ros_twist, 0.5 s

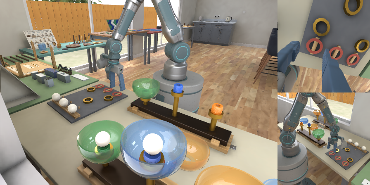R 432 -98 66, 5 -8 -100, 44 -89 10, 68. Base. Camera 737 805 484, -43 -79 -44, -88 47 1

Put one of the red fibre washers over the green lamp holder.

twist: {linear: {x: 0.002, y: -0.004, z: -0.031}, angular: {x: 0.00, y: 0.01, z: -0.04}}
gripper: {position: 0.068}
cmd_vel: {linear: {x: 0.000, y: 0.000}, angular: {z: 0.000}}
